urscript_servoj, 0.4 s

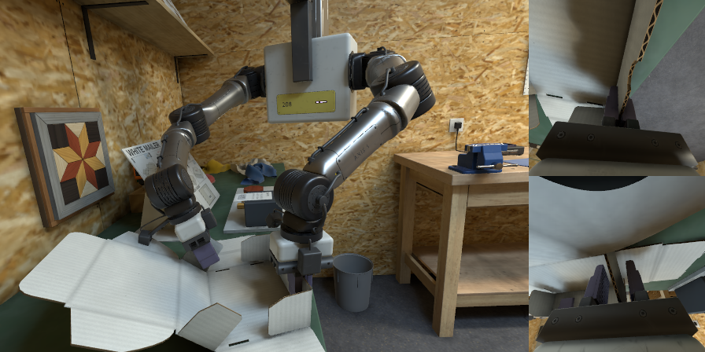R joints 69 9 -90 42 99 -75 80, 621 -63 43, -22 27 -94, -77 -64 0, 29. L joints 78 15 -115 49 102 -57 -107, 662 155 36, 4 -6 -100, -63 77 -7, 2. Torso joints 450. Base. Camera 1078 301 343, -88 -42 -22, -42 91 -6
servoj([1.2008, 0.1553, -1.5790, 0.7355, 1.7308, -1.3032, 1.3912]) # right
rq_move(175) # right
servoj([1.3672, 0.2571, -2.0135, 0.8594, 1.7764, -1.0003, -1.8659]) # left
rq_move(248) # left
set_torso([0.450])
set_base([0.000, 0.000, 0.0000])

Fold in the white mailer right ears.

servoj([1.2044, 0.1587, -1.6492, 0.8410, 1.7246, -1.2367, 1.4974]) # right
servoj([1.3655, 0.2234, -2.0206, 0.8071, 1.7816, -1.0567, -1.8764]) # left
rq_move(254) # left
set_torso([0.448])
set_base([0.000, 0.000, 0.0003])
